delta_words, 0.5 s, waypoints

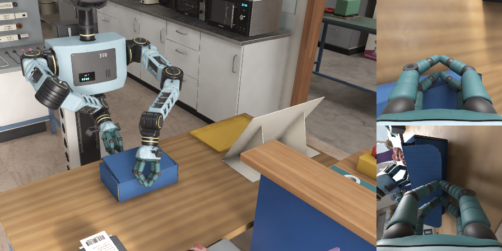R -262 821 1355, 44 58 -69, -31 82 48, 0, tips 18 -6 130, 19 6 131, -19 8 131, -19 -4 130. L -124 817 1143, -7 88 -46, -86 -28 -42, 0, tips 18 7 131, 19 -6 131, -19 -5 131, -19 8 130. Base. Camera 890, 2 45 89, 100 -3 0

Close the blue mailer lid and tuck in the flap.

R right 9 up 38 near 14 tipnear 1 tipright 1t500502500i500494498m500495498r500504499 L left 1 down 1 away 1 tipaway 0t500499499i500505498m500504498r500496499 B500500500
